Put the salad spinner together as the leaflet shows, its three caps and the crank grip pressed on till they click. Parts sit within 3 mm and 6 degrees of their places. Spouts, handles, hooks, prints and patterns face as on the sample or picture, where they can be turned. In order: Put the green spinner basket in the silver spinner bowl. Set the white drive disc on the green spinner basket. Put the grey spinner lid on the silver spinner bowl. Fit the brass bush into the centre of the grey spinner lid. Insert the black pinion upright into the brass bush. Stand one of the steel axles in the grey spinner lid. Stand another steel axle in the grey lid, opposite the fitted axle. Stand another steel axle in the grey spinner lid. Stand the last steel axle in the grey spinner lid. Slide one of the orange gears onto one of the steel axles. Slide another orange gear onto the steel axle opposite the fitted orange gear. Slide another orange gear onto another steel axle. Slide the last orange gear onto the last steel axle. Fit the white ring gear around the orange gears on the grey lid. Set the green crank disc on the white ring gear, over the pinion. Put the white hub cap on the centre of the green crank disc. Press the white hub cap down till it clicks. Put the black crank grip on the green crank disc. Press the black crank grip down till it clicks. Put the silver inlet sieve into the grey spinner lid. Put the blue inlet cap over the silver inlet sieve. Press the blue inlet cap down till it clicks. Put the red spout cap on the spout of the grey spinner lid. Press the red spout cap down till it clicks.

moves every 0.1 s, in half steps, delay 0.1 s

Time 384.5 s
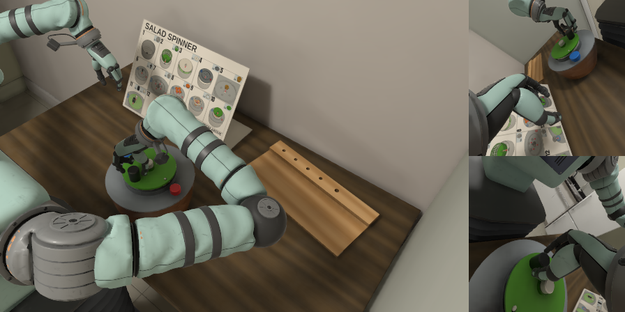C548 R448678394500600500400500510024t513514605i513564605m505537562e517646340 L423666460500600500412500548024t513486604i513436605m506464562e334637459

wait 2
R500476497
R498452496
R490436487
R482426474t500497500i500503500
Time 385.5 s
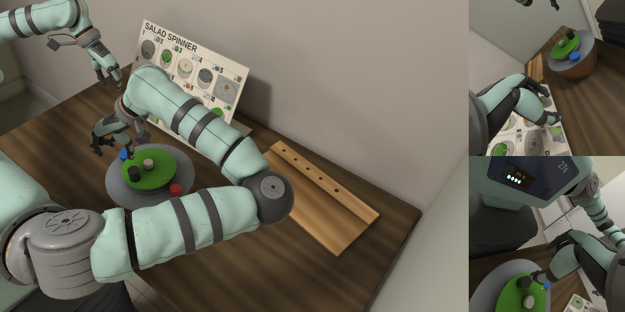C548 R442655386500600500400500510039t513504605i513575605m505537562e519631341 L423666460500600500412500548024t513486604i513436605m506464562e334636459

R487474484i500511498
hold
hold
hold
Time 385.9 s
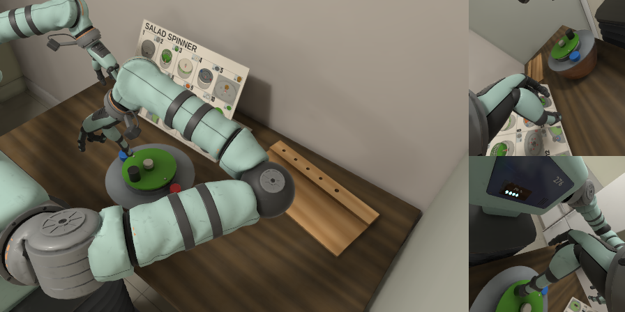C548 R440650384500600500400500510060t513490603i513588604m505537562e518627342 L423667460500600500412500548024t513486604i513436605m506464562e334636459

hold
hold
hold
hold
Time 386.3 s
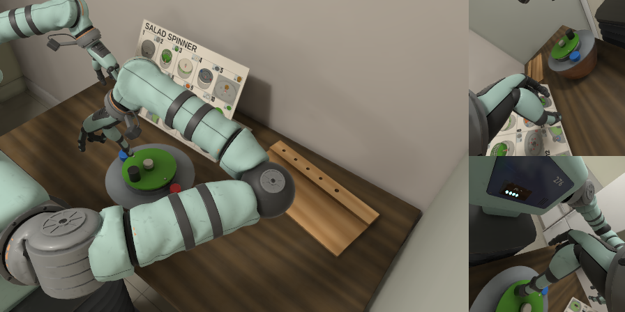C548 R440650384500600500400500510061t513489603i513589604m505537562e518627342 L423666460500600500412500548024t513486604i513436605m506464562e334636459

hold
hold
hold
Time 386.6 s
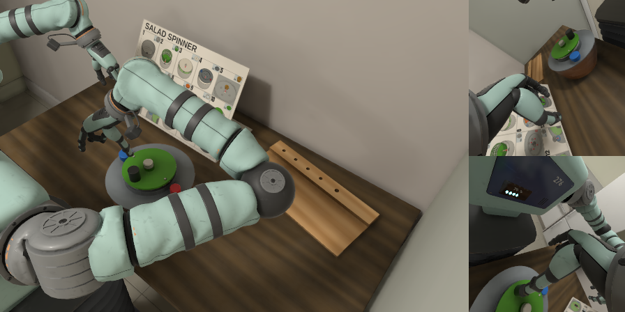C548 R440650384500600500400500510061t513489603i513589604m505537562e518627342 L423666460500600500412500548024t513486604i513436605m506464562e334636459

hold
hold
hold
hold
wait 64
done
